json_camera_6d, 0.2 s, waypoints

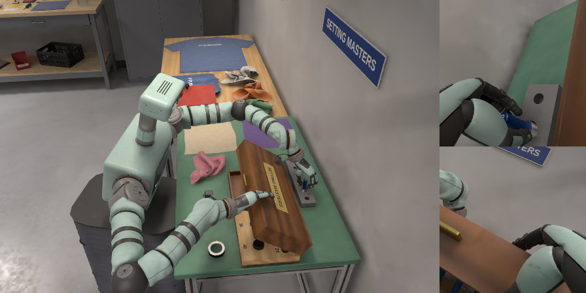R 126 183 1142, 53 29 80, 77 -55 -32, 81, tips 13 -7 104, 17 86 105, 3 90 105. L 333 150 1362, 2 80 60, -86 -30 42, 20, tips 13 -24 105, 18 -55 105, 3 -56 105. Base. Camera 1847, -2 -80 -60
{"right": {"position": [0.126, 0.183, 1.142], "rotation": [-0.350, -0.784, 0.513, 0.772, -0.552, -0.316], "gripper": 0.081, "thumb": [0.013, -0.007, 0.104], "index": [0.017, 0.086, 0.105], "middle": [0.003, 0.090, 0.105]}, "left": {"position": [0.333, 0.150, 1.362], "rotation": [-0.516, 0.523, -0.679, -0.857, -0.295, 0.423], "gripper": 0.020, "thumb": [0.013, -0.024, 0.105], "index": [0.018, -0.055, 0.105], "middle": [0.003, -0.056, 0.105]}, "base": [0.000, 0.000, 0.000]}

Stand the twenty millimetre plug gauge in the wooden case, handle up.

{"right": {"position": [0.127, 0.182, 1.142], "rotation": [-0.350, -0.783, 0.514, 0.772, -0.552, -0.315], "gripper": 0.081, "thumb": [0.013, -0.005, 0.104], "index": [0.018, 0.089, 0.104], "middle": [0.003, 0.090, 0.105]}, "left": {"position": [0.333, 0.150, 1.363], "rotation": [-0.516, 0.523, -0.679, -0.857, -0.295, 0.423], "gripper": 0.012, "thumb": [0.013, -0.027, 0.105], "index": [0.018, -0.050, 0.105], "middle": [0.003, -0.052, 0.105]}, "base": [0.000, 0.000, 0.000]}
